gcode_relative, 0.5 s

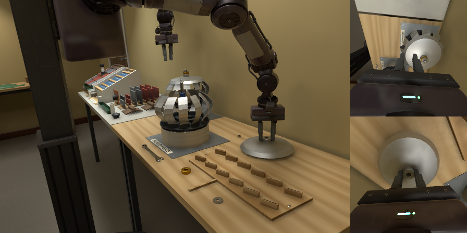R 576 -250 805, 0 0 -100, -81 58 0, 31. L 496 358 1088, -1 0 -100, 100 0 0, 22. Base. Camera -114 -897 1183, 42 86 -29, 88 -46 -8

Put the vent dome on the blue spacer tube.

T1 G91 G1 X-27.5 Y38.4 Z96.0 A0.0 B0.0 C0.0 S19.8
T2 G91 G1 X-0.3 Y-0.4 Z0.3
